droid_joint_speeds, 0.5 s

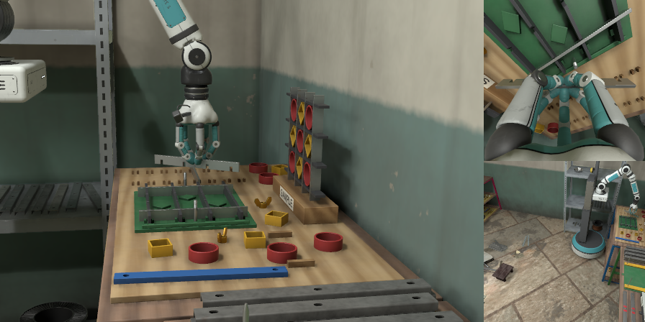R joints 4 39 111 0 29 -97, 548 -34 103, 0 0 -100, -6 100 0, 5, tips 0 -14 145, 12 -5 145, 6 11 144, -3 5 141, -13 -3 144. Torso joints 791. Base. Camera 400 -1490 414, 17 96 -21, 98 -17 1

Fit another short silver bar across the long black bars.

[0.25, -0.02, 0.06, -0.02, -0.04, -0.92, 1.00, 0.000, 0.000, 0.000, 0.000, 0.002, 0.000, 0.000, 0.000, 0.000, 0.000, 0.000, 0.000, 0.000, -0.002, 0.002, 0.000, 0.000, 0.000, 0.000]
